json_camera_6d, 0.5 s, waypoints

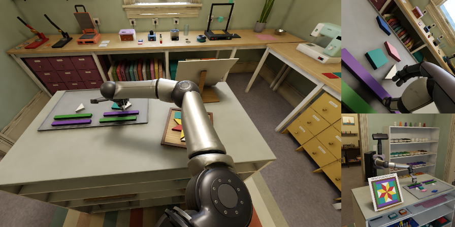R -251 -37 698, 0 69 73, -8 -72 69, 32, tips 12 17 104, 20 61 105, 5 61 105, -8 34 56. Base. Head -50 47. Camera 556, 0 -68 -73
{"arm": {"position": [-0.251, -0.037, 0.698], "rotation": [-0.997, 0.055, -0.051, -0.075, -0.723, 0.687], "gripper": 0.032, "thumb": [0.012, 0.017, 0.104], "index": [0.020, 0.061, 0.105], "middle": [0.005, 0.061, 0.105], "ring": [-0.008, 0.034, 0.056]}, "base": [0.000, 0.000, 0.000], "head": [-0.874, 0.820]}

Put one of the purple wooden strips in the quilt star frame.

{"arm": {"position": [-0.278, -0.032, 0.708], "rotation": [-0.996, 0.058, -0.063, -0.085, -0.726, 0.682], "gripper": 0.032, "thumb": [0.012, 0.017, 0.105], "index": [0.020, 0.062, 0.105], "middle": [0.005, 0.062, 0.105], "ring": [-0.008, 0.034, 0.056]}, "base": [0.000, 0.000, 0.000], "head": [-0.869, 0.820]}
